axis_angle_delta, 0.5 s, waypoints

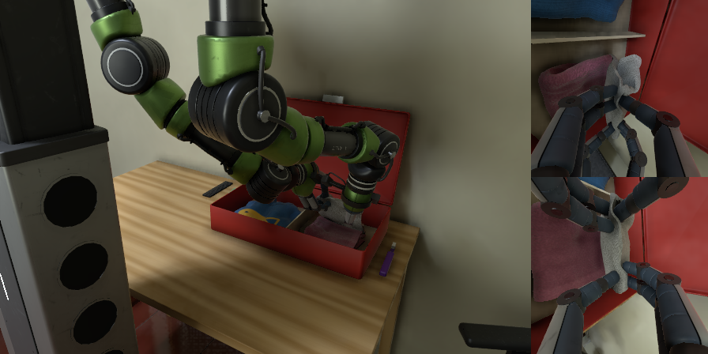R 490 -227 108, 67 32 -67, 68 8 72, 3, tips 0 -8 141, 12 12 146, -12 12 146. L 481 -149 110, 69 -15 -71, 73 9 68, 0, tips 0 6 142, 12 -10 145, -12 -9 145. Base. Camera -294 -544 527, 74 56 -39, 61 -79 2

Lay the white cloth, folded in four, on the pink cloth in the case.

right position: -2.7 -0.4 -1.2; rotation: -0.13 0.99 0.04 2.1; gripper: 0.0; thumb: 0.0 1.5 -0.7; index: 0.0 -1.6 -0.7; middle: 0.0 -1.7 -0.8
left position: -2.8 -0.2 -1.4; rotation: 0.06 0.91 -0.41 0.7; thumb: 0.0 -1.5 -0.8; index: 0.0 1.5 -0.7; middle: 0.0 1.5 -0.7
base: 0.0 0.0 0.0
